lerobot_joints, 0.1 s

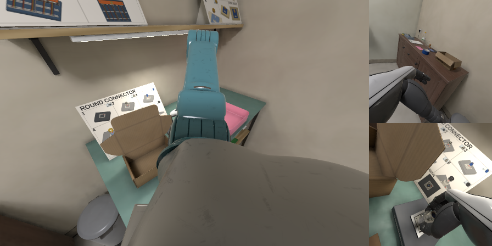R joints 11 115 -90 94 79 32 38, 183 -677 57, 0 0 -100, 93 -36 0, 25, tips 16 26 124, 24 66 125, 6 66 124. L joints -11 17 8 144 32 -63 65, 415 194 145, 38 -77 -52, -86 -50 11, 96, tips 15 12 123, 21 -106 124, 4 -106 125. Torso joints 278. Base. Head -86 39. Camera 86 -85 564, 6 -77 -63, -100 -8 0
{"right_j1.pos": 11.4, "right_j2.pos": 115.5, "right_j3.pos": -90.1, "right_j4.pos": 93.9, "right_j5.pos": 78.8, "right_j6.pos": 32.4, "right_j7.pos": 38.0, "right_grip.pos": 26, "right_thumb_x.pos": 16.4, "right_thumb_y.pos": 26.3, "right_thumb_z.pos": 124.0, "right_index_x.pos": 23.7, "right_index_y.pos": 66.0, "right_index_z.pos": 125.2, "right_middle_x.pos": 5.8, "right_middle_y.pos": 65.8, "right_middle_z.pos": 124.2, "left_j1.pos": -11.5, "left_j2.pos": 16.8, "left_j3.pos": 8.1, "left_j4.pos": 143.7, "left_j5.pos": 32.5, "left_j6.pos": -62.8, "left_j7.pos": 65.2, "left_grip.pos": 100, "left_thumb_x.pos": 15.1, "left_thumb_y.pos": 11.9, "left_thumb_z.pos": 123.1, "left_index_x.pos": 21.2, "left_index_y.pos": -105.6, "left_index_z.pos": 124.3, "left_middle_x.pos": 4.1, "left_middle_y.pos": -106.1, "left_middle_z.pos": 125.3, "t1.pos": 278.1, "forward.pos": 0.0, "left.pos": 0.0, "turn_left.pos": 0.0, "pan.pos": -85.5, "tilt.pos": 39.4}

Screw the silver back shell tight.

{"right_j1.pos": 12.4, "right_j2.pos": 115.7, "right_j3.pos": -90.4, "right_j4.pos": 95.1, "right_j5.pos": 81.6, "right_j6.pos": 30.9, "right_j7.pos": 36.4, "right_grip.pos": 10, "right_thumb_x.pos": 23.5, "right_thumb_y.pos": 48.3, "right_thumb_z.pos": 117.0, "right_index_x.pos": 21.7, "right_index_y.pos": 54.0, "right_index_z.pos": 122.2, "right_middle_x.pos": 5.9, "right_middle_y.pos": 59.5, "right_middle_z.pos": 122.1, "left_j1.pos": -11.5, "left_j2.pos": 16.8, "left_j3.pos": 8.1, "left_j4.pos": 143.7, "left_j5.pos": 32.5, "left_j6.pos": -62.8, "left_j7.pos": 65.2, "left_grip.pos": 100, "left_thumb_x.pos": 15.1, "left_thumb_y.pos": 11.9, "left_thumb_z.pos": 123.1, "left_index_x.pos": 21.2, "left_index_y.pos": -105.6, "left_index_z.pos": 124.3, "left_middle_x.pos": 4.1, "left_middle_y.pos": -106.1, "left_middle_z.pos": 125.3, "t1.pos": 278.1, "forward.pos": -0.1, "left.pos": -0.1, "turn_left.pos": 0.0, "pan.pos": -85.5, "tilt.pos": 39.4}
